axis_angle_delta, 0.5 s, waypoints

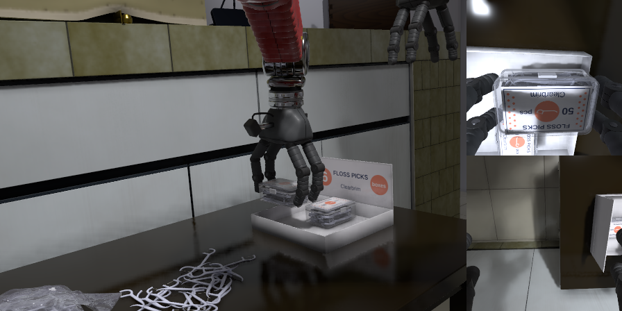R 510 14 295, 0 0 -100, 0 100 0, 126, tips 18 -74 147, 18 74 147, -18 74 147, -18 -74 147. L 607 304 77, 9 1 -100, 99 4 9, 82, tips 18 50 147, 18 -48 147, -18 -48 147, -18 49 147. Camera 61 794 260, 81 -57 -15, -58 -81 -8

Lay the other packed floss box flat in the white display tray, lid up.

right position: 0.0 0.0 0.0; rotation: 0.09 -0.99 -0.10 0.1
left position: -2.9 -0.6 -0.1; rotation: -0.07 0.23 -0.97 1.9; gripper: 6.7; thumb: 0.0 -0.7 0.0; index: 0.0 1.6 -0.1; middle: 0.0 1.6 -0.1; ring: 0.0 -2.1 -0.1
